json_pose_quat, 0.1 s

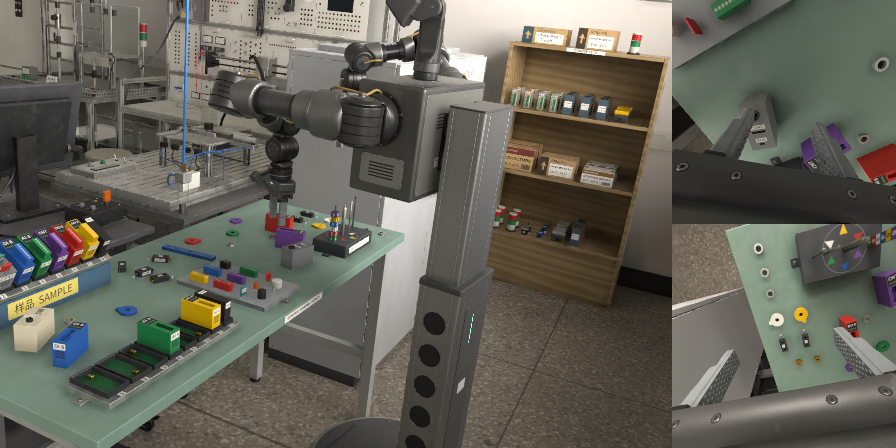R 496 -376 312, -1 0 -100, -13 99 0, 110. L 445 50 141, 0 1 -100, 85 -52 -1, 66. Base. Camera -720 1555 761, 51 -80 -31, -82 -56 9
{"right": {"position": [0.496, -0.376, 0.312], "rotation": [0.003, 0.063, -0.998, 0.001], "gripper": 0.110}, "left": {"position": [0.445, 0.050, 0.141], "rotation": [0.003, -0.872, -0.489, 0.000], "gripper": 0.066}, "base": [0.000, 0.000, 0.000]}

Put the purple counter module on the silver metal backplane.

{"left": {"position": [0.466, -0.013, 0.140], "rotation": [-0.001, -0.936, -0.351, 0.001]}}
